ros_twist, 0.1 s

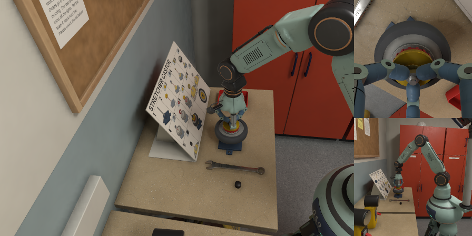R 282 -369 110, 0 -1 -100, -16 -99 1, 12, tips 0 -14 132, 12 6 132, -13 8 132. Base. Camera 499 322 886, -2 -70 -71, -98 14 -11

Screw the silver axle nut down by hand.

twist: {linear: {x: 0.000, y: 0.000, z: 0.000}, angular: {x: 0.09, y: 0.00, z: -2.00}}
gripper: {position: 0.000}
thumb: {thumb_x: 0.000, thumb_y: 0.000, thumb_z: 0.000}
index: {index_x: 0.000, index_y: 0.000, index_z: 0.000}
middle: {middle_x: 0.000, middle_y: 0.000, middle_z: 0.000}
cmd_vel: {linear: {x: 0.000, y: 0.000}, angular: {z: 0.00}}
